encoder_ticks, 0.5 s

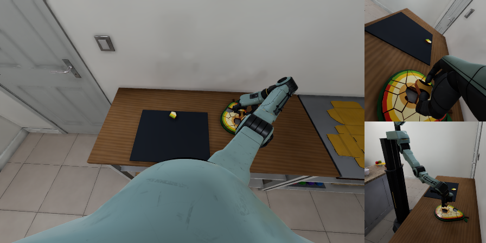R joints 39 58 35 34 -108 -111, 636 -320 943, 0 0 -100, 20 98 -1, 17, tips 22 31 129, 23 80 130, 8 54 75, -13 52 67. Torso joints 665. Base. Camera 101 4 1632, 55 4 -83, 7 -100 0
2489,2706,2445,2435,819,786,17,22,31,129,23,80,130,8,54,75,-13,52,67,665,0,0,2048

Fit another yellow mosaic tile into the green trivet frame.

2490,2704,2443,2434,821,785,1,23,42,125,25,69,126,8,54,76,-13,52,67,628,0,0,2048
